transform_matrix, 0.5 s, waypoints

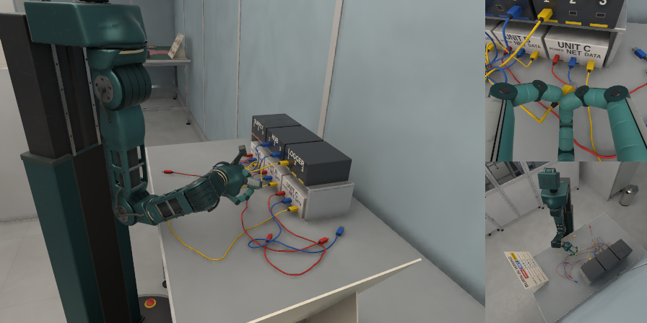R 360 192 109, 43 75 -50, 57 -65 -50, 2, tips 0 -14 137, 1 0 129, -12 7 138. Base. Camera 631 -626 596, -32 85 -42, 93 37 3
matrix: 0.703 0.568 0.427 0.360 0.069 -0.652 0.755 0.192 0.707 -0.502 -0.498 0.109; gripper: 0.002; thumb: 0.000 -0.014 0.137; index: 0.001 0.000 0.129; middle: -0.012 0.007 0.138
base: 0.000 0.000 0.000

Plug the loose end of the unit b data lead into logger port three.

matrix: 0.811 0.571 0.130 0.409 0.037 -0.272 0.962 0.218 0.584 -0.775 -0.242 0.136; gripper: 0.000; thumb: 0.000 -0.003 0.129; index: -0.001 -0.001 0.128; middle: 0.004 -0.002 0.124
